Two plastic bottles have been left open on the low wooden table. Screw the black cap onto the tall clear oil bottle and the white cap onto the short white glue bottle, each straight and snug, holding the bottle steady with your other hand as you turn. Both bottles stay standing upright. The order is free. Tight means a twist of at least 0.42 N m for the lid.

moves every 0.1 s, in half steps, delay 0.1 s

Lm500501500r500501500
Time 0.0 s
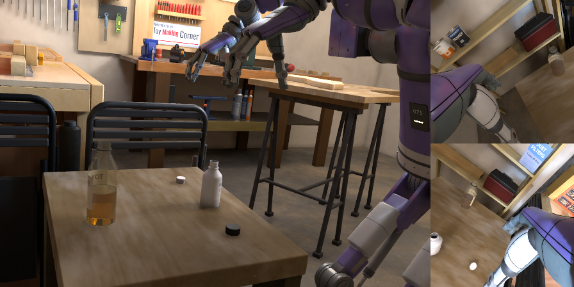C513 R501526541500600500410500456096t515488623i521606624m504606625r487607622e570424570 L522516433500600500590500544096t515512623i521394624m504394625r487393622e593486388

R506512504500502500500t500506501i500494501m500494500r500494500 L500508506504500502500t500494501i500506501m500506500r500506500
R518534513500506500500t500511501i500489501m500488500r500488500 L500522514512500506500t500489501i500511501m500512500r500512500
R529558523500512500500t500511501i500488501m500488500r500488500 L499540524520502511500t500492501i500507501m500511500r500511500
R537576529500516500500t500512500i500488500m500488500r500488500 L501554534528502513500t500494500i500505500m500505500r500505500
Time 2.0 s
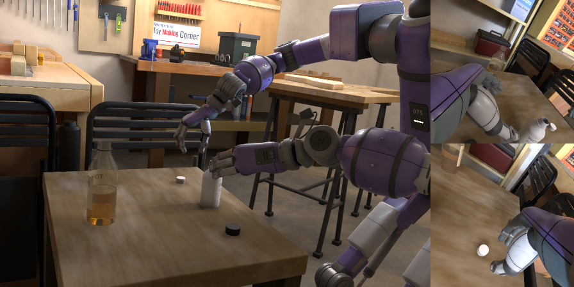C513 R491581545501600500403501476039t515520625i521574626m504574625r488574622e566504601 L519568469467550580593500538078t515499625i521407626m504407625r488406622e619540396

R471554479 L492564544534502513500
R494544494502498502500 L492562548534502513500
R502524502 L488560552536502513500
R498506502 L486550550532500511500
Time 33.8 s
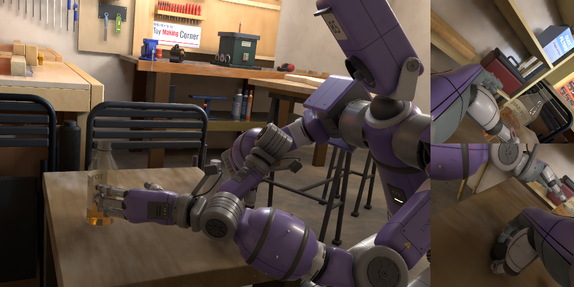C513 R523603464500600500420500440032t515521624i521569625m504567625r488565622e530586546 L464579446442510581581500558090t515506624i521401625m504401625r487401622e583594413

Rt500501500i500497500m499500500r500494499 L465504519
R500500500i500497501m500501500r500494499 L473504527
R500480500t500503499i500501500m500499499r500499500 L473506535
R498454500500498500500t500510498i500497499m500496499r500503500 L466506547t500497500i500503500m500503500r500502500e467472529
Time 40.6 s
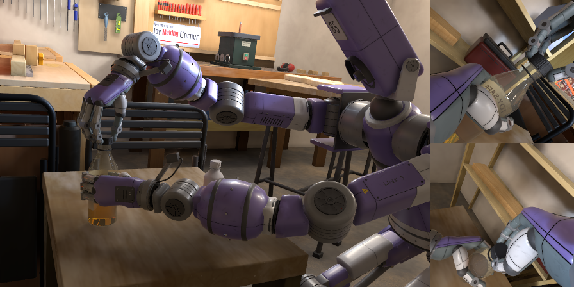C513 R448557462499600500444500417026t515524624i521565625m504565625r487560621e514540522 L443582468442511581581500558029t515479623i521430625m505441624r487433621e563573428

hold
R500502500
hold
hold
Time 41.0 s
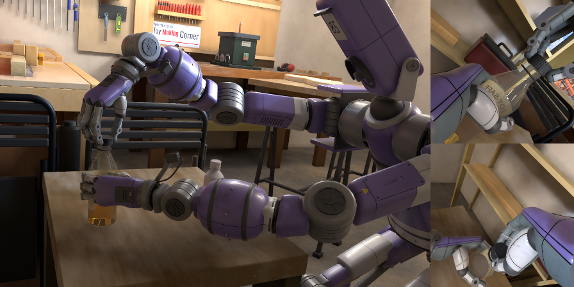C513 R448557461499600500444500417026t515524624i521565625m504565625r487560621e514540522 L443582467442511581581500558029t515479623i521430625m505441624r487433621e564573428

R498502498
R498504498
R500506498
R500506500500504500500
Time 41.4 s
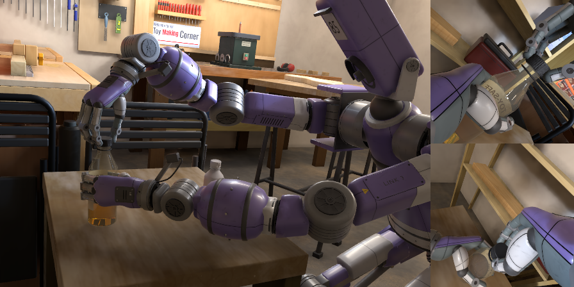C513 R448558461499600500444500417026t515524624i521565625m504565625r487560621e514540521 L443582467442511581581500558029t516479623i521430625m505441624r487433621e563573428

R498502500500522500500
R498502500500546498500
R498504500500568498500
R498504498500584500500t503517496i499490497 Lt499485498i500507499r501503500
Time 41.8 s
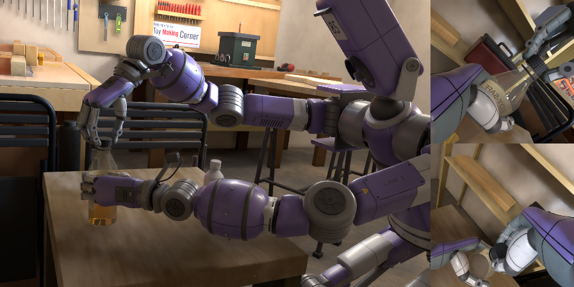C513 R448558461500600500426500433026t514524624i521565625m504565625r487560621e514542523 L444582468442511581581500558028t516479623i521429625m505442624r487433621e564573428

R498504498500592500500
R496504500500592500500
R496502500500592500500e508476446
R498502500502590500500
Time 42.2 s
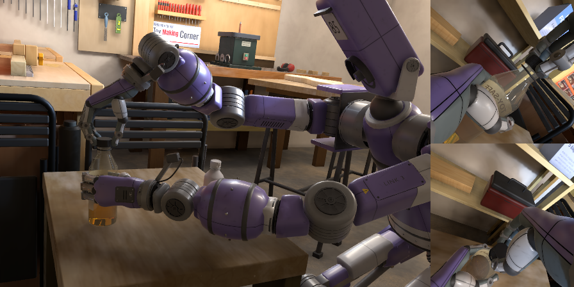C513 R447558461500600500401500484026t515524624i521565625m504565625r487560621e514542518 L444582467442510581581500558029t515479624i521430625m505441624r488433621e564573428

R498502500502578500500
R498502500500560500500t502513497i500493498m501494498
R500502502500536500500t501505499i500498499m500498499
Rt500499500i500501500m500501500
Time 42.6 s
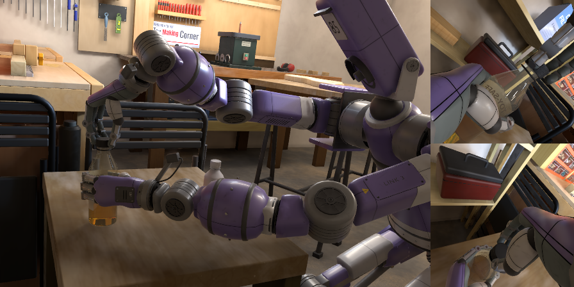C513 R447558461500600499409500542027t515524624i521565625m504565625r487560621e517536505 L444582468442510581581500558029t516479624i521430625m505441624r488433621e564573428

R500500500502502500500t500499500i500502500m500501500r500502500
Rt500499500i500502500m500502500r500503500
Rt501498500i500502500m500502500r500504500
Rt501496500i500505500m500507500r500507500
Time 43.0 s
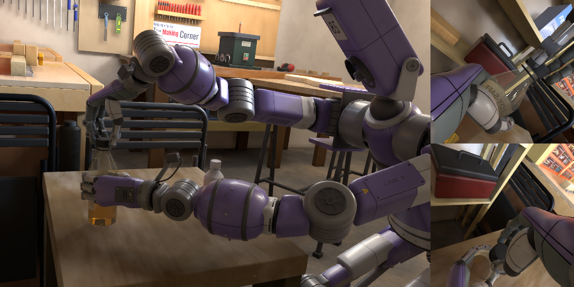C513 R447558461500600500410500544030t514521624i521567625m504567625r487562621e518535503 L444582467442510581581500558029t515479624i521430625m505441624r488433621e564573428

Ri500505500r500511500
Rt500499500i500505501
Rt500501500
hold
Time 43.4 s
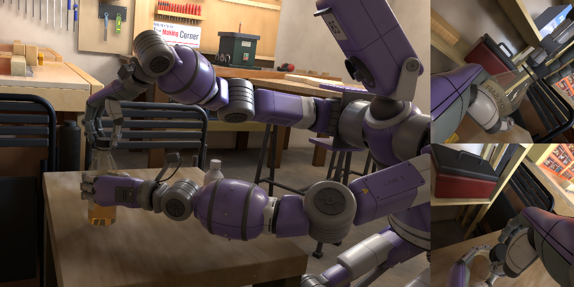C513 R447558461500600500410500544040t515518624i521572625m504573625r487572621e518535503 L443582467442510581581500558029t515479624i521430625m505441624r488433621e564573428

hold
R500500500500496500500
R500500500500476500500
R500502500500452500500
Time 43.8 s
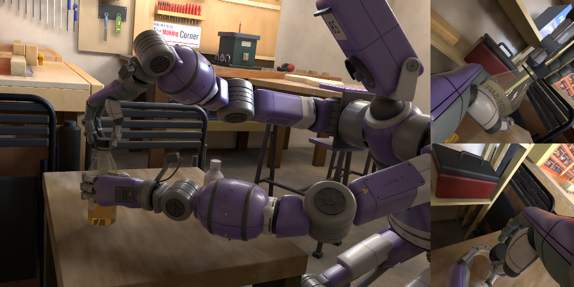C513 R447558461500600500409500541039t515519624i521574626m504574625r487574621e518535503 L443582467442510581581500558029t515479624i521430625m505441624r488433621e564573428

R500502500500430500500 Li500506499m500505498r500504499
R502502498500412500500
R502500500500406500500e490518570
R502498502500402500500
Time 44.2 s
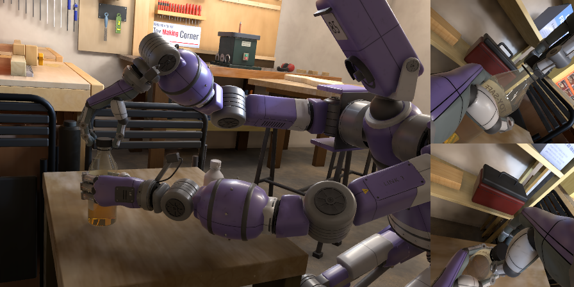C513 R447559461500600501400500498039t515519624i521574626m504574625r487574621e515541515 L443582467442511581581500558029t515479624i521430625m504442624r488434621e564573428

R502498500500404498500
R502500500498408498500t500503500i500496500m500497500r500497500
R502498500498426500500t500505500i500494500m500495500r500495500
R500498500498448502500t500505500i500494500m500495500
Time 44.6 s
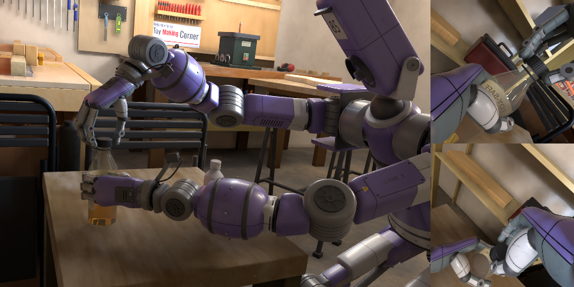C513 R448558461500600500430500428036t515521624i521572626m504572625r487573621e514542523 L443582467442510581581500558028t515479624i521430625m504442624r488434621e563572428

R500500498500472500500t500504500i500494500m500495500r500495500
Rt500499500i500494500m500495500r500495500
Ri500493500m500495500r500495500
R500500502500504500500i500498500m500497500r500495500
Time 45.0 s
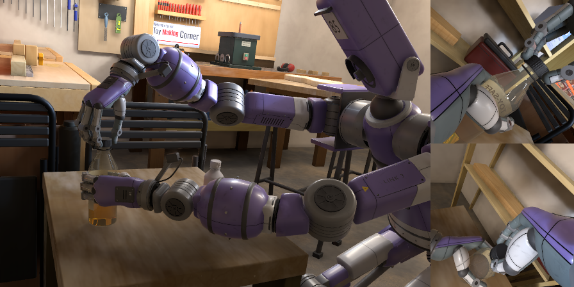C513 R448558461500600500444500417029t516522625i521565626m504566626r487566621e514540521 L443582468442511581581500558029t515479624i521430625m504442624r488434621e563572428

R498502502500524500500t500510498i500496498m500499499r500494500
R498502502500546500500t501518496i500493497m500498498
R498502500500570500500t502522495i500490497m500496498
R498502498500584500500t502519495m500495498
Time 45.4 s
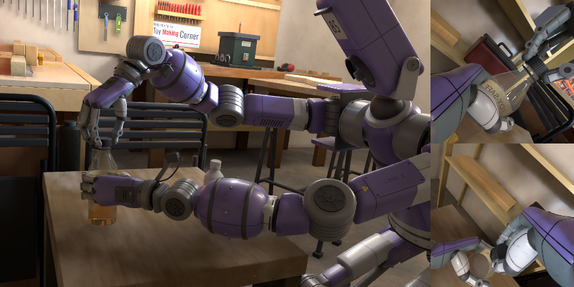C513 R448558461500600500426500432026t515524624i521564625m504566625r487560621e514542523 L443582468442511581581500558029t515479624i521430625m504442624r488434621e563572428

R496502498500590500500i499489497m500493498
R496502500500592500500e503484462
R496502500500592500500t502517496
R498502502500592500500
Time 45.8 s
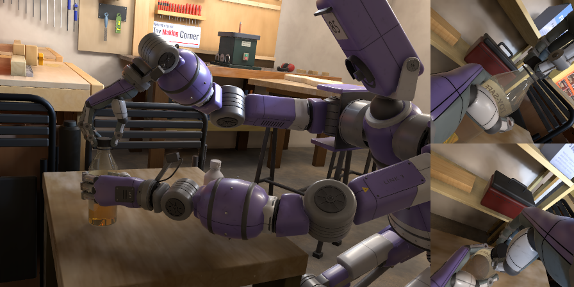C513 R447558461500600500400500491025t515525624i521564626m503567625r487560621e514542519 L444582468442511581581500558029t515479624i521430625m504442624r488434621e563572428

R498502500500580500500
R500502500500562502500t501513497i499491497m501495498
R500502500500534502500t500504499i500497499m500498499
R500500500500512500500t500499500i500501500m500501500r500501500
